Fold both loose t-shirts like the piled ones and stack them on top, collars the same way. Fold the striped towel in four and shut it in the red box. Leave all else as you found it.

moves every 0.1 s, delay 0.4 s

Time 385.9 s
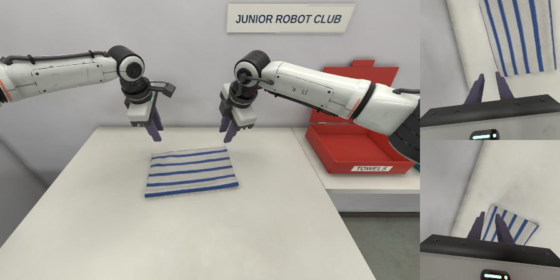C540 R512598368485593534537537415038e582539298 L457598373503595530494530405038e407526294 E500540

R504500478508485494500 L511500498503512504500
R504500478507485494500 L510500498503512504500
R504501479507485494500 L511500499503513505500e504496501
R504503482506487493500 L516501500503513506500e510495503
R503504485505488492500 L521502500502513507500
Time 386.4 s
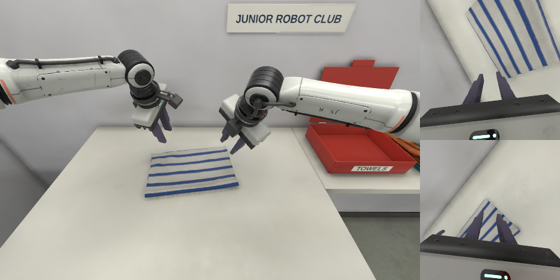C540 R514598357485589543562542434038e591538295 L462598372503594535471534411038e408526295 E500540

R502505487505488491500 L522503501501514508500
R502505487505488491500 L522502501501514508500
R502504487505488492500 L523502501502514508500
R502504487505488492500 L523502501502514508500
R502504487505489492500 L522503501502514508500
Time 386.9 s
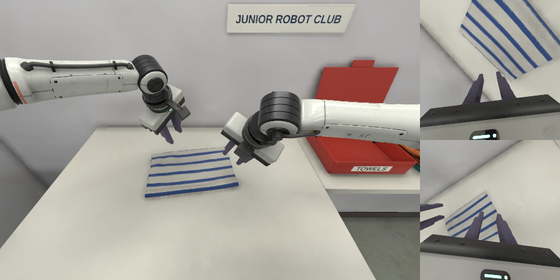C540 R516599346484585550584539461038e599537291 L471599371502592539444533424038e415525297 E500540

R502505487505489492500 L522503501502514508500
R502505487506488492500 L523502501501514507500e522498503
R502505488505488492500 L523502501501514508500
R501505493503491493500 L523504501501514509500
R500505499502494495500 L523508501500513509500
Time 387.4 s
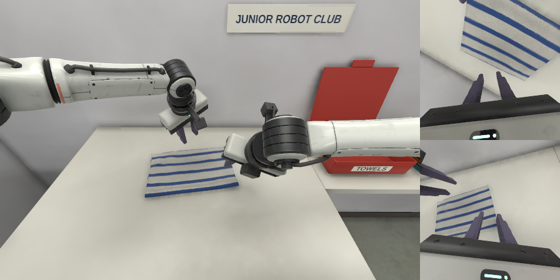C540 R517602338485582556595527485038e601536289 L484600372498591542421525444038e427525300 E500540

R499506501502495495500 L523508502500513509500
R499506501501495495500 L523508502500513510500
R499505501501495496500 L523508501500513510500
R500506502502495496500 L523509501500514509500
R500506502502495496500 L523509502500514509500
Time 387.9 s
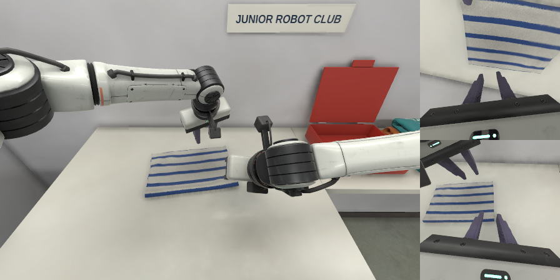C540 R518604335486579559599515504038e601536289 L497603372495590544406510467038e441527301 E500540

R500505501501495496500 L521507502500512509500
R500503500501497497500 L513504501500507506500
hold
hold
R500500500 L500501500
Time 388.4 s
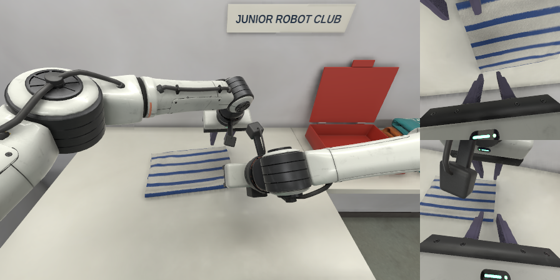C540 R517608335486579560599506514038e599537290 L509607373489589545401492492038e459533299 E500540

R500501501
R499504504 L500505501
R498507508 L501509503
R497508509 L501511504
R497508509 L500510504
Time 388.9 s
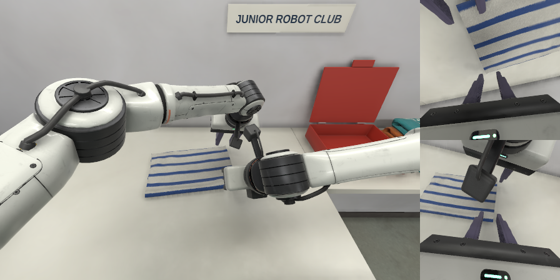C540 R517608335487579560599504516038e599537291 L512608373488588546401488496038e460534299 E500540

R498507505 L500509502
R500507501 L500507501
R500507500 L500505500
R500507500 L500505500
R500507500 L500506500
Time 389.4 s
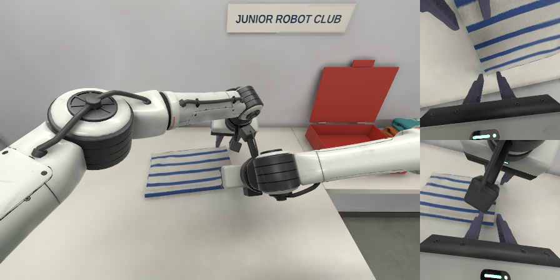C540 R516612339487579560599504516038e597539292 L512612375488588545401489496038e462537298 E500540

R500506500 L501506500
R500504500
R500502500 L500503500
hold
hold
